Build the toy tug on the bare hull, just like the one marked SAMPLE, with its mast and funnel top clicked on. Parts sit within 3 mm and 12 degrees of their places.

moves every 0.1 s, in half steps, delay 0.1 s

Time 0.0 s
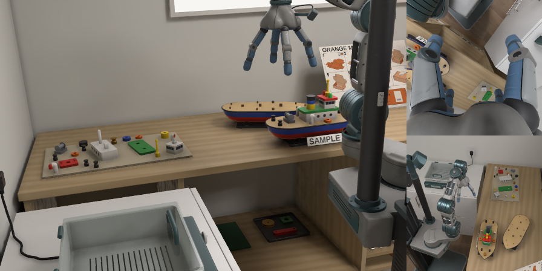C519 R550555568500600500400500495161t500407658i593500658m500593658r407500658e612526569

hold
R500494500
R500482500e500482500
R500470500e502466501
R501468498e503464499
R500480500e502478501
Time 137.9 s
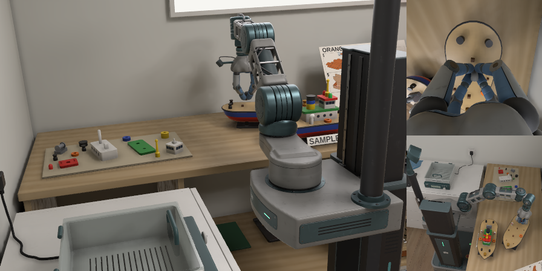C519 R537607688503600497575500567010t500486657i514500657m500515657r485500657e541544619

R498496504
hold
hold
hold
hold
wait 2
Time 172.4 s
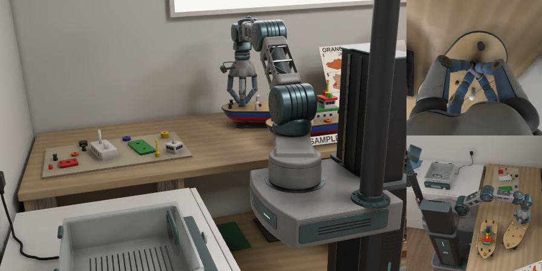C519 R533612687500600499514501599032t500474656i516500657m500525657r488500657e549542617

Rm498490495
Rm498491496
Rm498491496
Rt500505498i489500495m498489496r511500495
Ri491500495m498491496r509500495
Rt500501500i497500499m499497499r503500499
Rt500499500i501500500m500501500r499500500
Rt500496500i503500500m500503500r496500500
Rt500495500i505500500m500505500r494500500
Rt500493500i514500500m500508500r481500500
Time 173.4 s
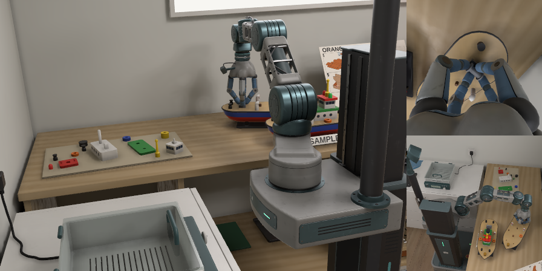C519 R533612687500600499514501599035t500473657i518500657m500527657r486500657e549542617

Rt500498500i516500500m500504500r480500500
Rt500501500i512500500m500500501r488500500
Ri504500500
Rt500501501i499500501
hold
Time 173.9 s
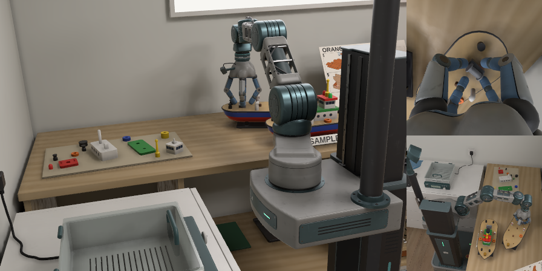C519 R533612687500600499514501599042t500470657i532500657m500531658r468500657e549542617

Rr501500500
Ri499500500
R500498500t500506500i494500500m500494500r504500501
R500488500
R498474499t500506500i494500500r504500501
R487460495500498500500t500502499i498500499m500498499r502500499
R471450486500496500500t500507497i491500496m500489495r509500496
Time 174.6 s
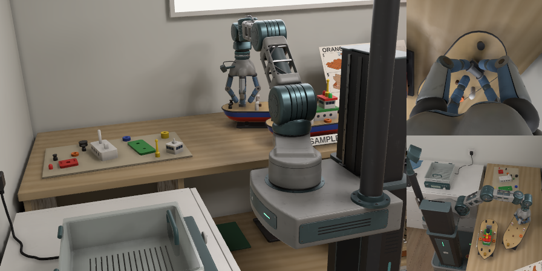C519 R533610687500600499514501599034t500474658i526500658m500527658r472500658e548542617

R438454468502490501500t500511494i484500492m500481491r516500492
R405464452503486504500i484500492m500481491r516500492
R388474443502482505500t500512494i488500494m500480490r512500494
R383482442502482505500t500513494m500478489r507500496e464480466
R384488441503482506500t500514493i488500493m500476487r506500497
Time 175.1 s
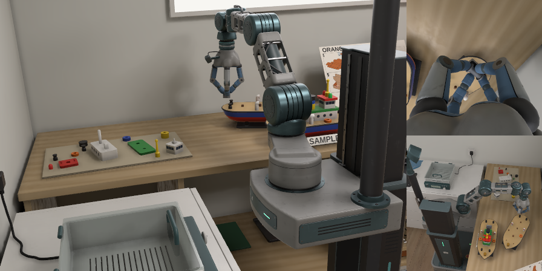C519 R514599678497600501504499600031t500476656i516500653m500525657r488500651e541535610

R384492441504482509500t500515493i487500493m500475487r506500497
R383494440504480509500r506500497
R384498441504480509500t500514494i489500494m500476488r505500498
R384500441504482509500t500512495i491500496m500478490r502500499
R384502441504484509500i493500497m500480491r501500500e460500478
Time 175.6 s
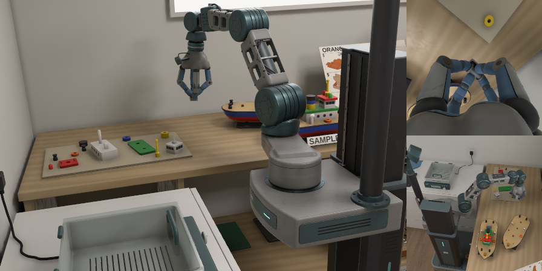C519 R483597662490599504487495599030t500476656i515500653m500525657r489500650e530531601

R383502442506488510500t500511496e457502479
R385504443506494510500t500512495i492500496m500480490r502500499e454502477
R384506441504502509500i491500495m500478489r504500498e447504475
R384508441501510510500m500479490
R383510442500518512500r503500498
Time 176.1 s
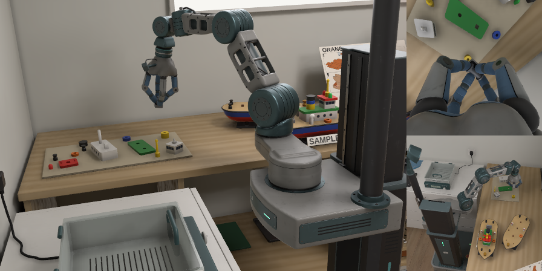C519 R451598647482598507480489597030t500476657i516500654m500525657r488500651e517531594

R384512441499524513500i492500496m500480491
R386514442498530512500
R385516443496534511500t500511495i493500496r502500499
R385518443495534513500e428528476
R384520441494534515500e429532475
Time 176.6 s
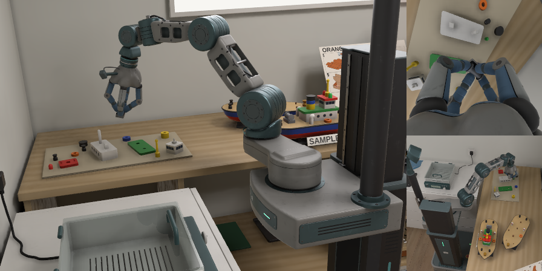C519 R420601631475596511505490599030t500476657i516500654m500525657r488500651e499535587

R388522443494534515500e425534470
R387528444495534513500e420542467
R387534444493530512500t500512495m500479490
R390536446493526512500
R401540452498514508500
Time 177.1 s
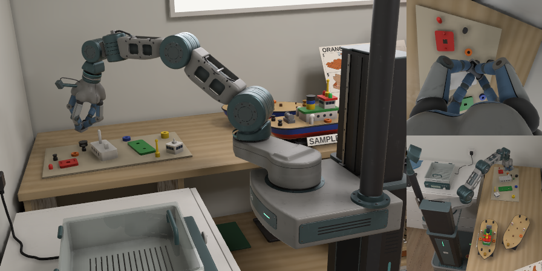C519 R389608616468594513535499593030t500476657i516500653m500525657r488500651e477547580

R416542458503502504500
R439538471504496502500
R460530482503496502500
R481516494
R492504498
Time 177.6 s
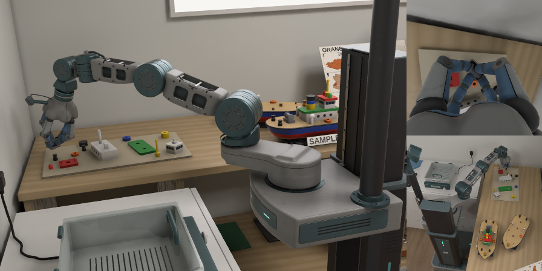C519 R370618606465593514540501592030t500476657i516500653m500525657r488500651e460563571

hold
hold
hold
Rt500503501i494500500m500496500
Rt500505502i488500494m500494501
Rt500507501
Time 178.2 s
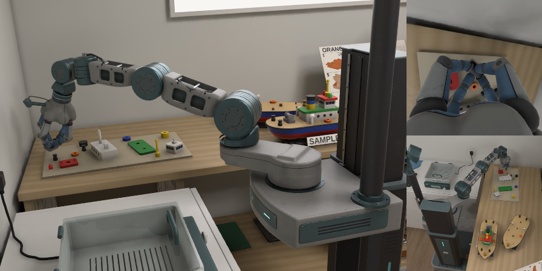C519 R368619605465592515539500592031t500475657i516500654m500525658r488500651e459564571

Rt500510499
Rt500512496i491500495m500488496r503500498
Rt500513493i494500497m500487495
Rt500508494r501500499
hold
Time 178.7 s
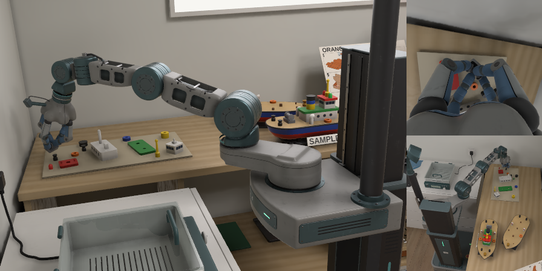C519 R368619605465592515539500592031t500478660i510500651m500528661r489500650e459564571

hold
hold
hold
Rt500501500i488500492m500496498
Rt500501499
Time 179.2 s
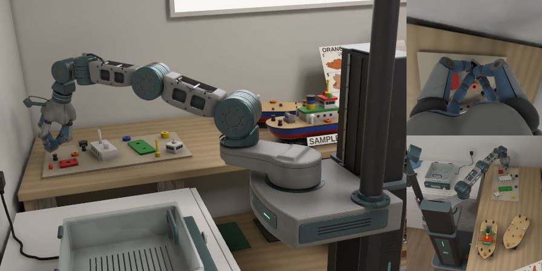C519 R368619605465592515539500592031t500477658i509500651m500528661r489500650e459564571

Rt500502498m500495497
Rt500504497i492500494
Rt500506498m500496498
Rt500507498
Rt500508498m500495498
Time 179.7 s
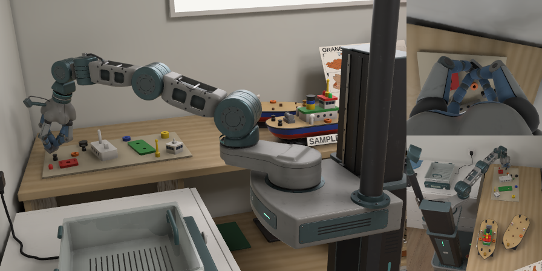C519 R368619605465592515539500592032t500477657i501500645m500529660r487500651e459564571

hold
hold
hold
Rt500497501i489500491m500488496
Rt500495501m500487495
Rt500494501i489500490
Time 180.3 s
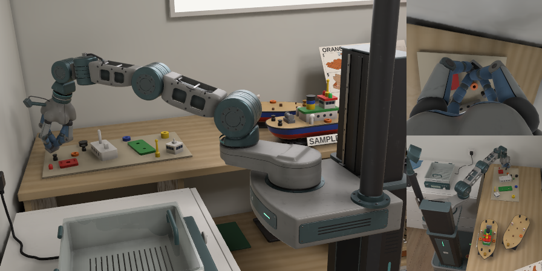C519 R368619605465592515539500592032t500477658i497500642m500528660r485500652e459564571

Rt500499499i490500490
Rt500505498i490500490m500492497
Rt500512496i490500490m500492497
Rt500517495i491500489m500491496
Rt500518494i491500489
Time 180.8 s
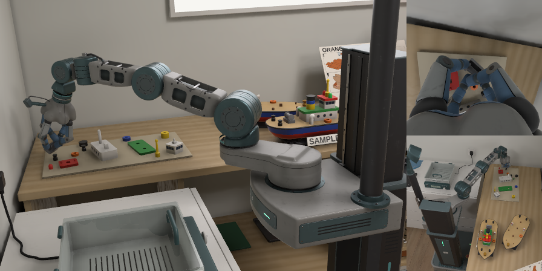C519 R368619605465592515539500592032t500473658i489500634m500524658r483500653e459564571

hold
Rt500500499i492500489
Rt500497500i493500488
Rt500496500i493500488
Rt500501499i495500490m500495499r506500500
